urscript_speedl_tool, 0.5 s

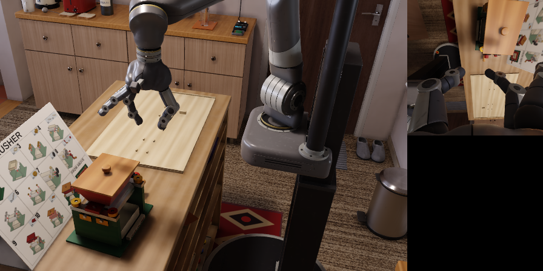R -122 547 941, -2 100 0, -95 -2 30, 44, tips 0 -35 176, 30 125 157, 0 33 178, -30 125 157. Base. Camera 877, 2 53 85, 100 -4 0

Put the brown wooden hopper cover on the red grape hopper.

halt
